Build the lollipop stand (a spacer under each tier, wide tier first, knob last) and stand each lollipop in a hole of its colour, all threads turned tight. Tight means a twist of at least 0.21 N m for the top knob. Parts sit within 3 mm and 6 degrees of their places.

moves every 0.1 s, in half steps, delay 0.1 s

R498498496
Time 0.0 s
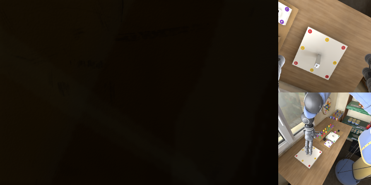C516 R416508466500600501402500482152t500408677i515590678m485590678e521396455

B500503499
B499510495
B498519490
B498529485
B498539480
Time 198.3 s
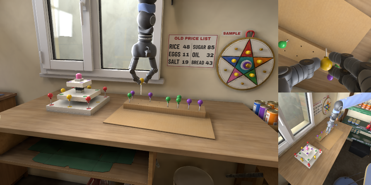C516 R503541457496598520402500481014t500481676i515517678m485518678e568428356

R436496512501462502500
R437496513501462502500t500507497i500495498m500493498
R437498518501462502500
R438498520500462500500
R439498521500462500500t500506498i500497499m500494498e469490548
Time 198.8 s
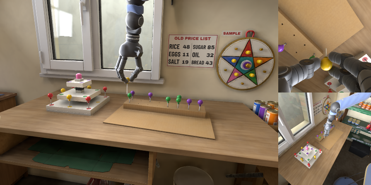C516 R486542461489598518414500448013t500482676i515517678m485518678e563425366

R438498524501462502500e468488546
R440496528501462502500
R441498529501462502500
R441500529500462500500
R443502528500464500500
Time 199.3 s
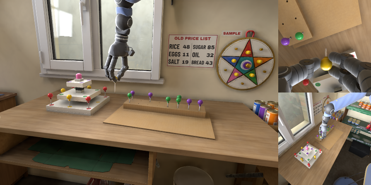C516 R470542468483598512438499422014t500481676i515517678m485518678e553422380

R441504529501464502500e458498552
R444506530503462501500e457496550
R443508528503462501500e453500552
R444514527500462500500
R446522526500462500500i500496499m500493498
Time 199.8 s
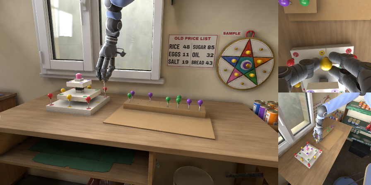C516 R455544476480598506469499405014t500481676i515517678m485518678e541420394

R451530526503462501500t500507498
R458538520503464501500t500508497i500495498m500492497
R469544514501466502500t500509497
R481540508500474500500i500494498m500491497
R494532501502484499500e482516521
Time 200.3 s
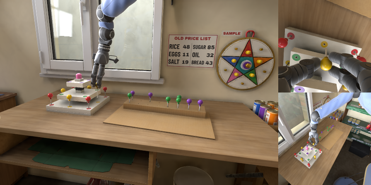C516 R445555482479598499502499400013t500482676i515517677m485518678e529423407

R496516497502492499500e491506509
hold
hold
hold
hold
hold
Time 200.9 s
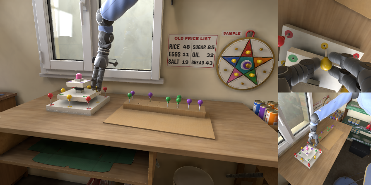C516 R444558482480598498507500400013t500482676i515517678m485518678e527424410

R497498499
R497498499
R497498499
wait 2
R499500498
R500502500
R501504502
R499504503501500497500
